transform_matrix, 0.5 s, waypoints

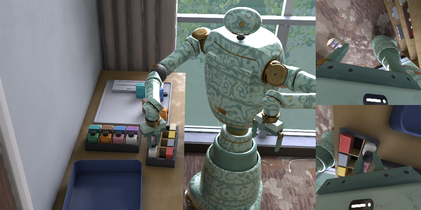R 572 -42 107, 0 0 -100, 97 -25 0, 26. L 284 358 217, 0 0 -100, 0 -100 0, 110. Base. Camera 1517 1092 1352, -54 -62 -57, -76 65 0
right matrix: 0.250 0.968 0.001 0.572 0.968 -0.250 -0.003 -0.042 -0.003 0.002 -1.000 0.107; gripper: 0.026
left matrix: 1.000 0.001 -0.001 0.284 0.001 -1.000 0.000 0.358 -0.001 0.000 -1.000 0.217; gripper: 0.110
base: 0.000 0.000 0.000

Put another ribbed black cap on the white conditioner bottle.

right matrix: 0.249 0.969 0.000 0.572 0.969 -0.249 -0.004 -0.042 -0.004 0.001 -1.000 0.101; gripper: 0.021
